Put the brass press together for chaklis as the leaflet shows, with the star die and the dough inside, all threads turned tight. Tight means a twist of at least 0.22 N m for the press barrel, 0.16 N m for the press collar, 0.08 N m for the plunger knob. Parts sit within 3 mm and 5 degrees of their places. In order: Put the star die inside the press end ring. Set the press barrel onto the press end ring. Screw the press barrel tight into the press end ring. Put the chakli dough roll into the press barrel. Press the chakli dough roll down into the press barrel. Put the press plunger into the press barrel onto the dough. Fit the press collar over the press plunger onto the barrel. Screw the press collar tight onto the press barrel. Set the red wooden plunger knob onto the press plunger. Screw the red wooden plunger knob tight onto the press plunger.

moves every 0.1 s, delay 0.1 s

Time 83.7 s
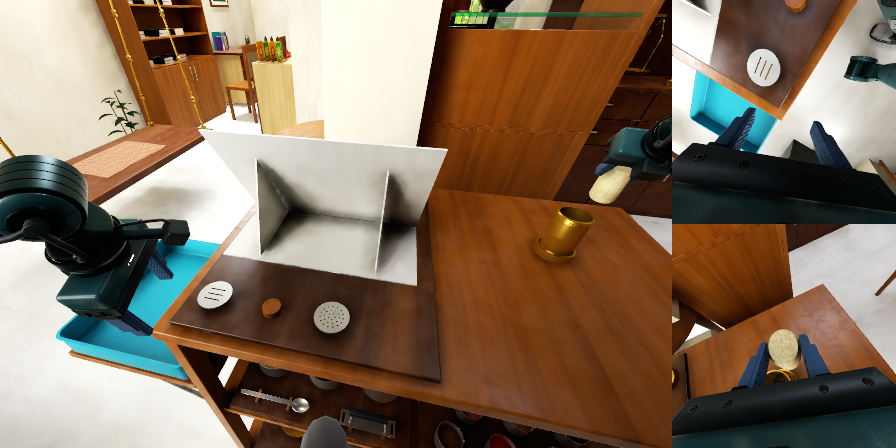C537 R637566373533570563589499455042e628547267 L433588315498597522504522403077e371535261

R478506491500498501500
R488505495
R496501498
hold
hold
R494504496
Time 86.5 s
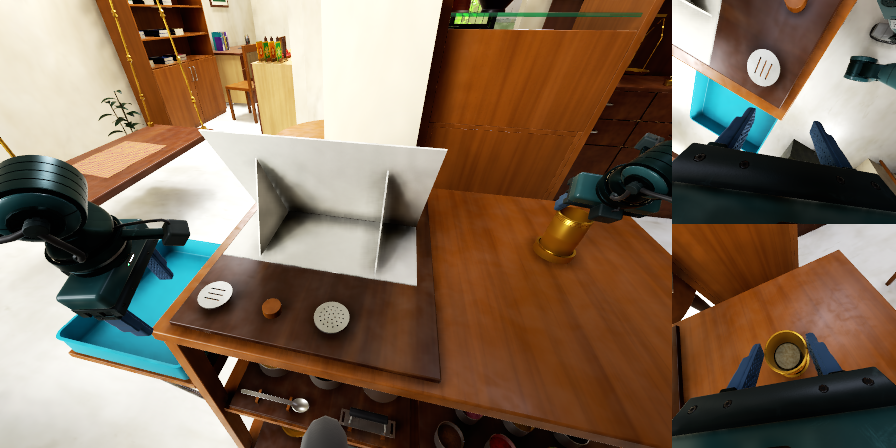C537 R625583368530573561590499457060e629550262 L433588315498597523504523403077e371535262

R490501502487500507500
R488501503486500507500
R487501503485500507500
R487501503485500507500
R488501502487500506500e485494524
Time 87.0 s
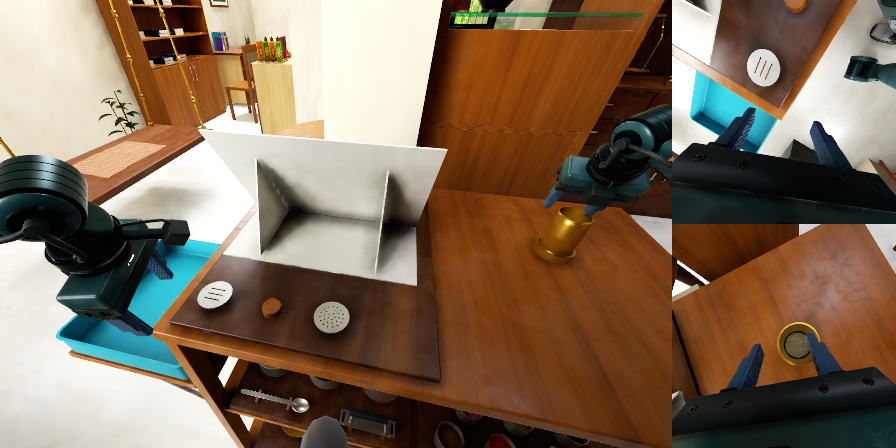C537 R620583369520589541591500458060e624550274 L433588315498597523504523403077e371535262

R490501502489500505500e486493521
R493502501491500504500
R496508501495500502500
R498514501498500501500
R499517500
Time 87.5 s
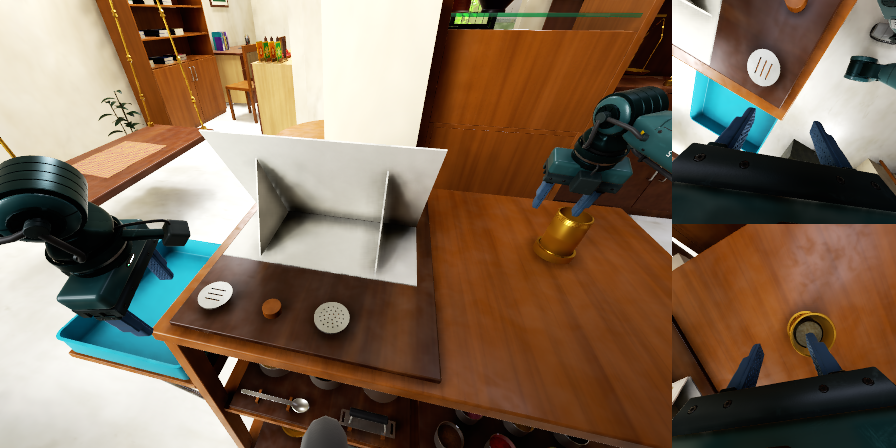C537 R615585370512596524591500458060e617548284 L433588315498597523504523403077e371535262

R500517500
R501515500
R500512500
R500506500
hold
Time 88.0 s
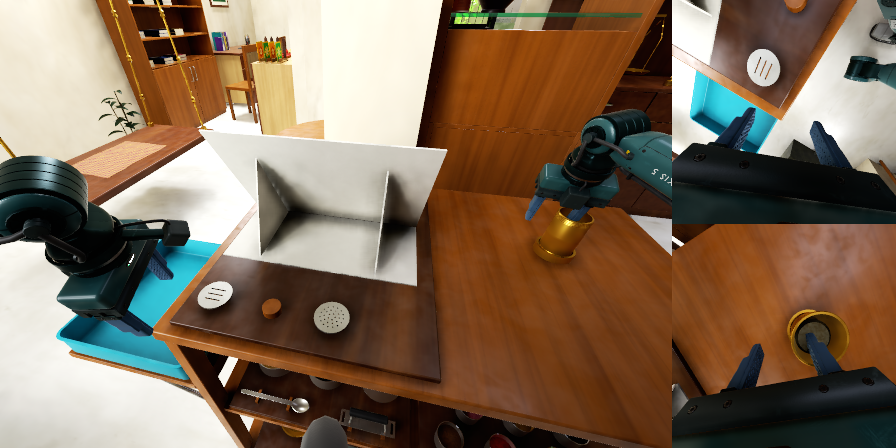C537 R615593370511596524591500458060e617551284 L433588315498597523504523403077e371536262

R501503501
R502502502
R502502502500500500500
R503502502
R503501502
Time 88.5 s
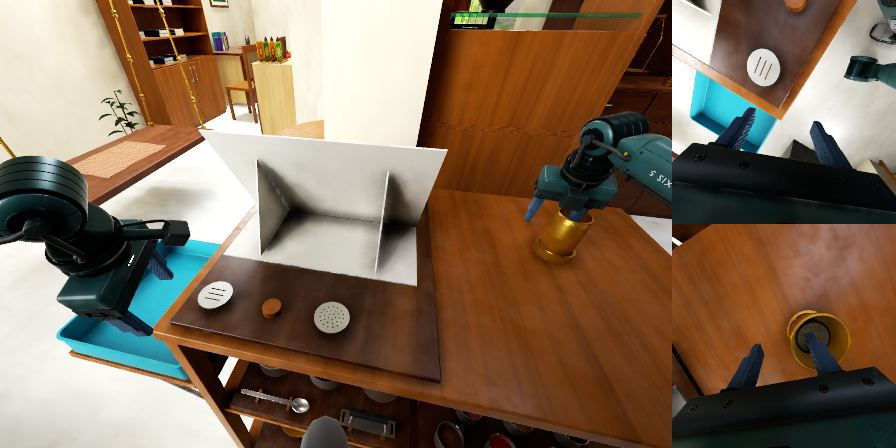C537 R615593371512597523591499458060e617551284 L433588315498597523504523403077e371536262

R503501502
hold
R501499501
R500492501
R500482500
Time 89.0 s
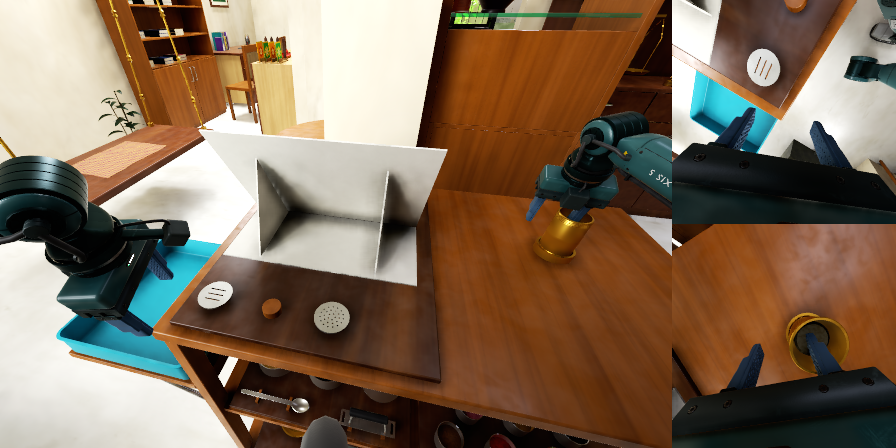C537 R616593371512597523591499458060e616551284 L433588315498597522504523403077e371536262

R502476499503500499500
R504477499506500497500
R508485498510500495500
R510493497514500493500
R512497496516500492500
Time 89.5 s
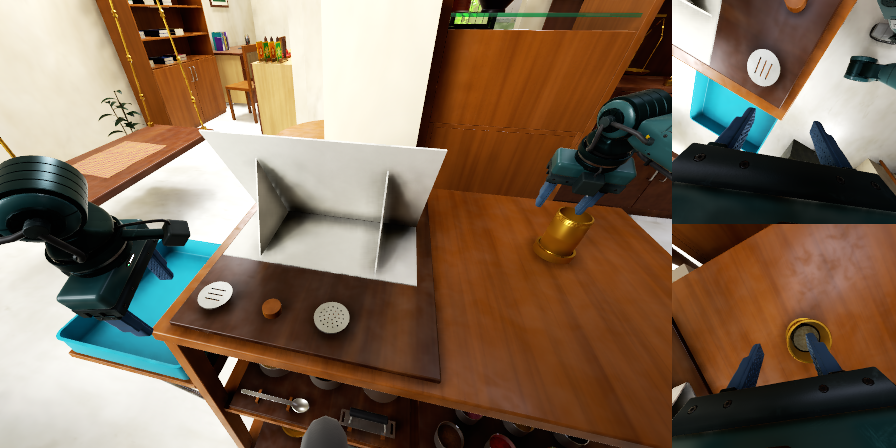C537 R618583371516594532591499458060e620549281 L433588315498597522504523403077e371535261

R511498496516500493500
R510498496516500493500
R510497496515500493500
R508497497512500495500
R506498498508500496500
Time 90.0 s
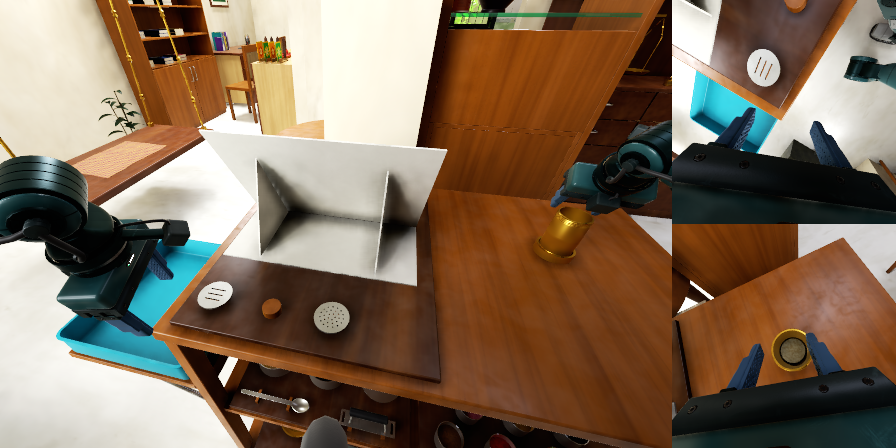C537 R624582369528577557590499457060e628550265 L433588315498597522504523403077e371536262

R503500499504500498500
hold
hold
hold
R499487498499500501500 L489495508502495498500
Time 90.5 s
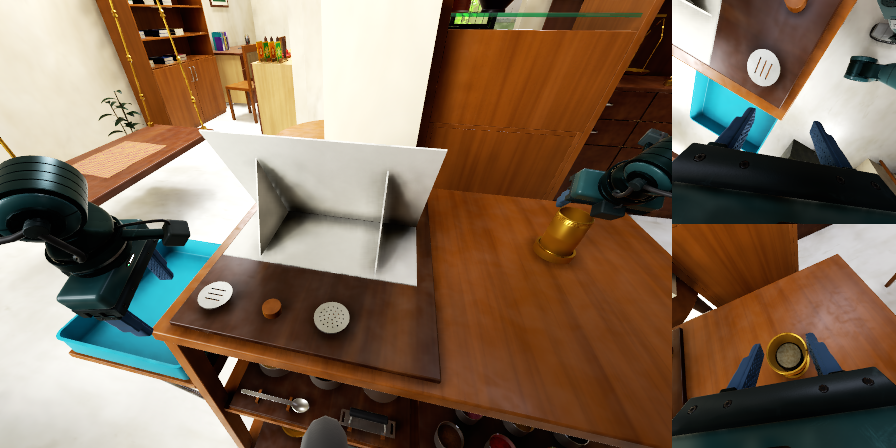C537 R625582368531571563590499457060e630550262 L433588315498597522504523403077e371536261

R497474494497500502500 L477490517505489496500
R493467487493501503500 L468487523506485495500
R491468483491502505500 L463485527507484494500
R492474484492502505500 L461484528508483493500
R494479488494501503500 L460483529508482492500
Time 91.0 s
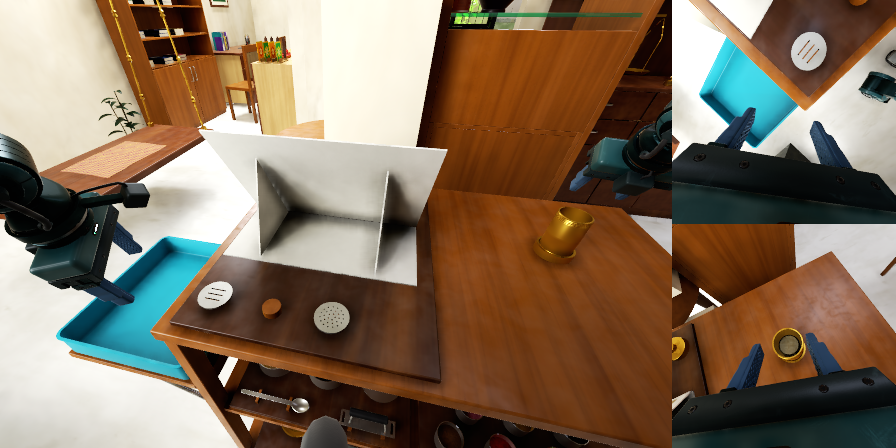C537 R623568362527579555590500455060e629547263 L418582326501595532528530409077e368537254

R497488494496501501500 L461483529508482491500
R499497498 L460484529507482491500
L459484529507483491500
L460484528507483491500
L461483528508483490500
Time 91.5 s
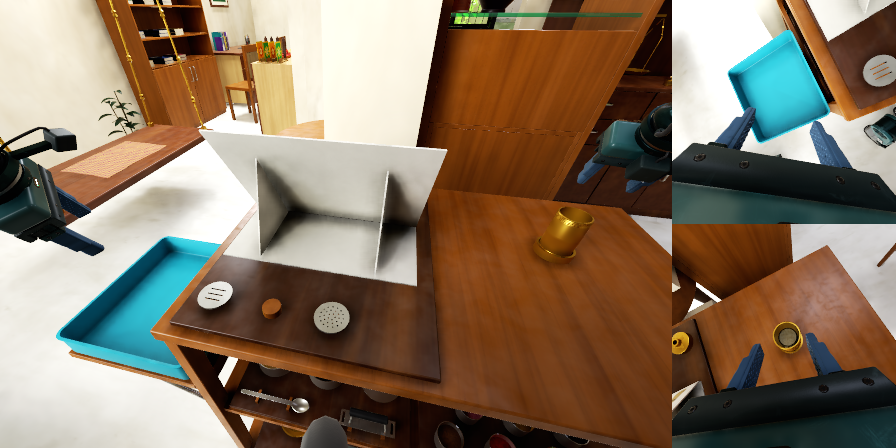C537 R621563360527582551589500454060e629545265 L397573342504589545562533428077e367538249

L461482529508484489500
L460483529507484489500
L461483529506484489500e504493511
L463484528506485488500
L466484525506486489500
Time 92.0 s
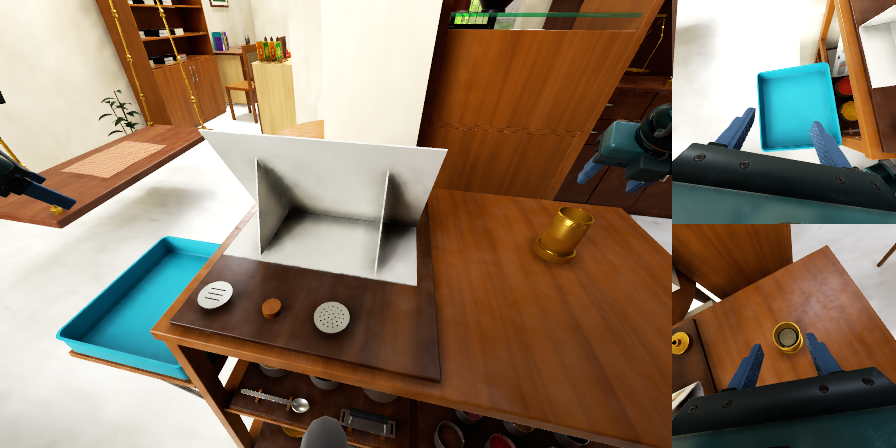C537 R621563360527582551589499454060e629545265 L375563358507582557586524455077e368537253

L472489520505489491500
L480491515504492494500
L490495508502496497500
L497498503
hold
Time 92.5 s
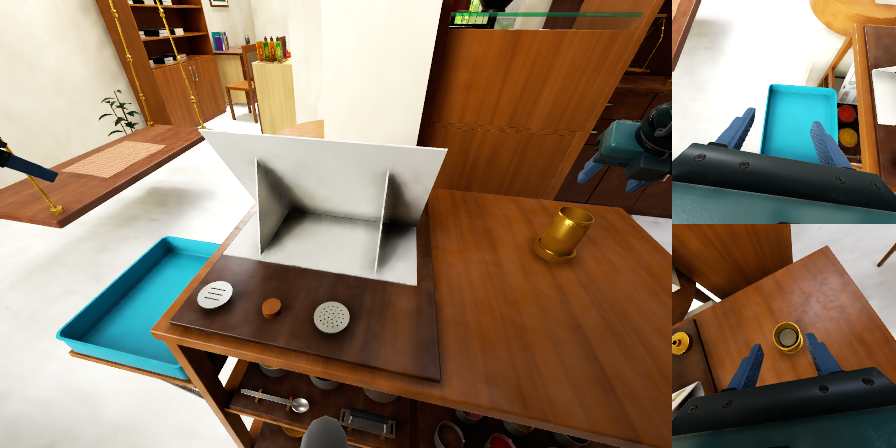C537 R621563360527582551589500454060e629545265 L364558366509577563594514470077e370535259

L500500500
hold
B499501498
B498503495
B498506491
B497509488
